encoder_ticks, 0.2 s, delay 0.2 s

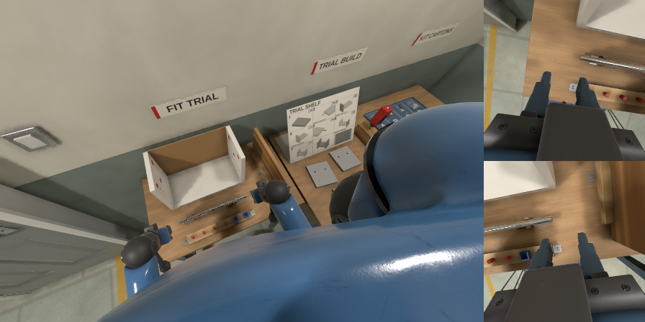R joints -6 -32 136 -2 -82 6, 318 -200 152, 37 0 -93, 0 -100 0, 40. L joints -6 -33 136 -2 -82 6, 318 200 151, 38 0 -93, 0 -100 0, 40. Torso joints 801. Base. Camera 95 -26 890, 46 -20 -87, -40 -92 0
1985,1678,3599,2024,1114,2111,40,1981,1676,3599,2023,1120,2111,40,801,0,0,2048

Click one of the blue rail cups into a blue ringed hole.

1984,1680,3598,2024,1113,2112,40,1982,1678,3597,2024,1120,2110,40,801,5,1,2039
